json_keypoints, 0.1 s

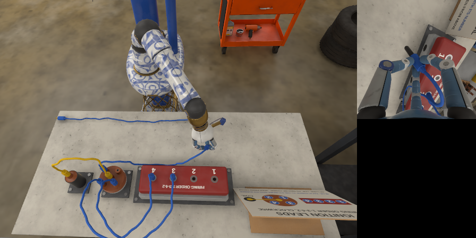R 581 319 176, 12 23 -97, 99 -15 9, 17, tips 0 -14 145, 17 7 145, -15 7 146. Base. Camera 960 234 1014, -52 -4 -85, -2 100 -3
{"arm": {"points": [566.8, 291.5, 291.7, 563.0, 321.8, 174.2, 599.0, 316.4, 177.4], "thumb": [0.0, -14.4, 144.9], "index": [16.9, 7.1, 145.1], "middle": [-14.5, 6.8, 145.6]}, "base": [0.0, 0.0, 0.000]}

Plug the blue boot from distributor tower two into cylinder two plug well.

{"arm": {"points": [579.1, 277.6, 302.8, 595.1, 303.3, 186.1, 616.5, 302.4, 190.9], "thumb": [0.0, -6.1, 141.2], "index": [-3.1, 0.1, 134.1], "middle": [6.4, -0.4, 133.6]}}
